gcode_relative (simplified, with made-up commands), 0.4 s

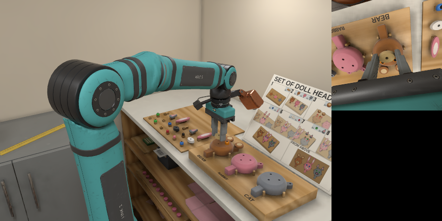R 470 260 115, 0 0 -100, -18 98 0, 37. Base. Camera -9 -617 666, 28 87 -41, 95 -32 -3

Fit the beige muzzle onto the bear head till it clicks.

G91 G1 X-0.8 Y0.0 Z-19.0 A0.0 B0.0 C0.0 S30.9
